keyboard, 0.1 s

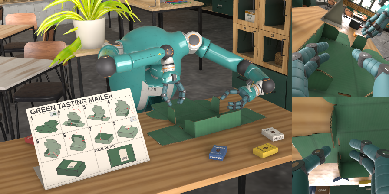R 97 720 1906, 13 96 -25, 90 -1 43, 34, tips 0 -26 146, 12 25 147, -12 25 147. L 339 726 1898, -90 14 -42, -44 -31 84, 42, tips 0 30 145, 12 -29 147, -12 -28 147. Base. Camera 1608, -2 34 94, 100 5 0

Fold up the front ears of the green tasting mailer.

R> a2 f1 w2 L> z11 middle 0 -2 0
